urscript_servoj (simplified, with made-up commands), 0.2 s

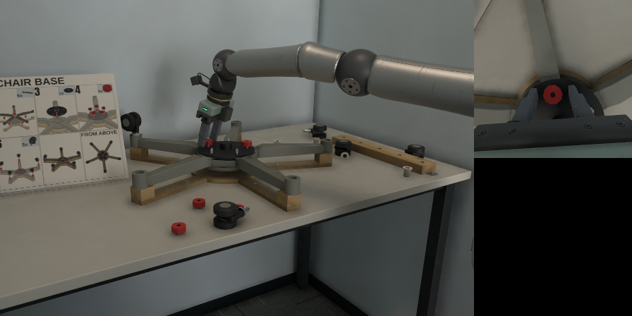R joints -5 78 -33 22 34 66 169, 848 -11 88, 31 0 -95, 7 -100 2, 49. Torso joints 459. Camera 75 974 427, 54 -79 -30, -82 -57 1
servoj([-0.0848, 1.3598, -0.5674, 0.3778, 0.5938, 1.1526, 2.9411])
rq_move(141)
set_torso([0.459])

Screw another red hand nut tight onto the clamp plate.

servoj([-0.0925, 1.3383, -0.5685, 0.4015, 0.5900, 1.1545, 2.9320])
